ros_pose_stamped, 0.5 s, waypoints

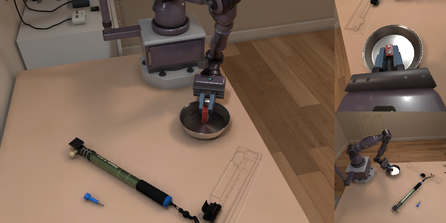R 295 42 50, 83 -38 -41, -41 -91 0, 16. Camera 1048 -197 730, -74 12 -66, 20 98 -4
pose: {position: {x: 0.2953, y: 0.0421, z: 0.0496}, orientation: {x: 0.819, y: -0.178, z: 0.533, w: 0.114}}
gripper: {position: 0.0165}

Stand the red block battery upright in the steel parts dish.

pose: {position: {x: 0.2952, y: 0.0421, z: 0.0491}, orientation: {x: 0.819, y: -0.180, z: 0.532, w: 0.115}}
gripper: {position: 0.0445}
